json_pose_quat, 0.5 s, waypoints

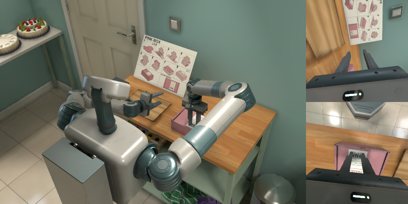R 618 -25 83, 0 0 -100, 0 100 0, 34. L 635 215 148, 94 1 -34, 34 1 94, 50. Base. Camera -467 -660 1301, 59 49 -64, 61 -79 -5
{"right": {"position": [0.618, -0.025, 0.083], "rotation": [0.002, 0.000, 1.000, -0.001], "gripper": 0.034}, "left": {"position": [0.635, 0.215, 0.148], "rotation": [0.405, 0.575, 0.583, 0.406], "gripper": 0.050}, "base": [0.000, 0.000, 0.000]}

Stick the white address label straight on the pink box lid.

{"right": {"position": [0.618, -0.025, 0.098], "rotation": [-0.001, 0.000, 1.000, -0.002]}, "left": {"position": [0.637, 0.214, 0.147]}}
